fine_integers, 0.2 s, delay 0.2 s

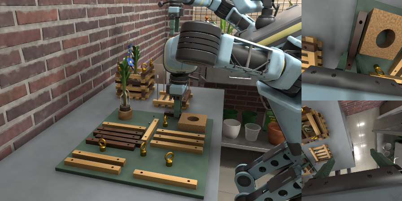R 534 -284 287, 0 0 -100, 0 -100 0, 110. L 416 175 30, 0 1 -100, -2 100 1, 26. Base. Camera 253 1067 433, 27 -89 -36, -96 -29 0
53365,-28373,28670,31416,-4,9,11000,41569,17450,3049,-240,31394,88,2588,0,0,0

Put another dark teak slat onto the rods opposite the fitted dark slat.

53359,-28377,28672,31417,-7,10,11000,41575,17427,3007,-237,31379,72,0,0,-6,-1
